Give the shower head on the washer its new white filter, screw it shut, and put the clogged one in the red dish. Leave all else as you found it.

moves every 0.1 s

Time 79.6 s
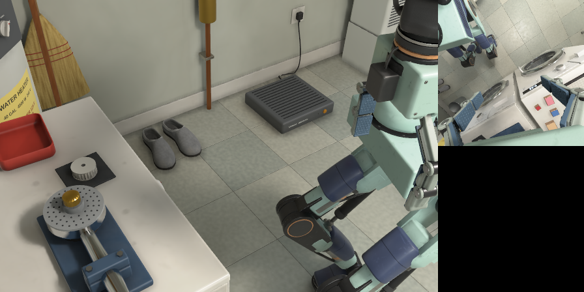C541 R558614370500600500526500403138e595539449

hold
B504499500
B515496500
B529492500
B542489500
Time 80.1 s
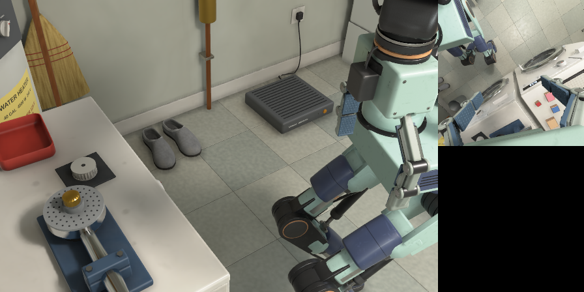C541 R550614370500600500526500403138e589539449

B551486501
B556485501
B558485500
B555486500
B547487501
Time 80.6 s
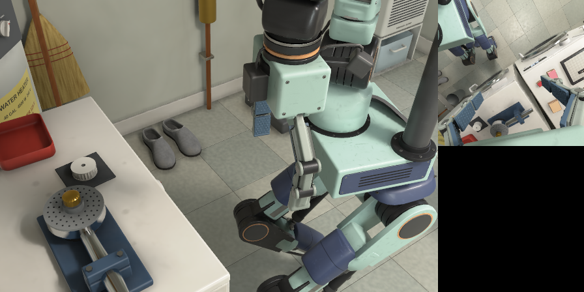C541 R519614370500600500526500403138e559539449

B535490501
B522494500
hold
hold
hold
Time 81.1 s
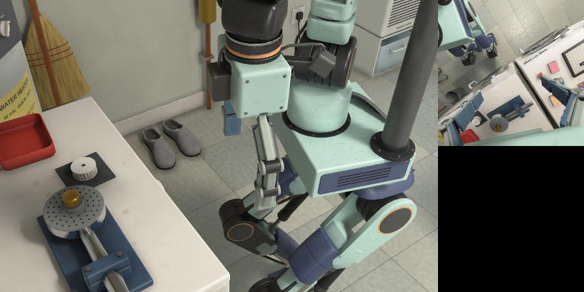C541 R512614370500600500526500403138e548539449

hold
hold
hold
R490502502500512500460
R479505505500526500460
R465509509500538500460
